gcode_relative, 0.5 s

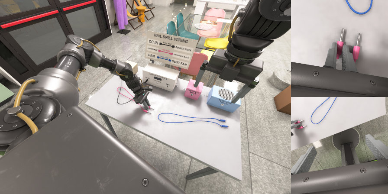R 456 7 1202, 0 0 -100, 0 -100 0, 110. L 494 296 837, 7 -50 -86, -99 -13 0, 12. Camera 113 45 1476, 52 37 -77, 58 -81 0

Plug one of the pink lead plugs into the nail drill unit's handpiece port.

T2 G91 G1 X3.7 Y1.8 Z39.8 A0.4 B0.3 C3.5 S0.0
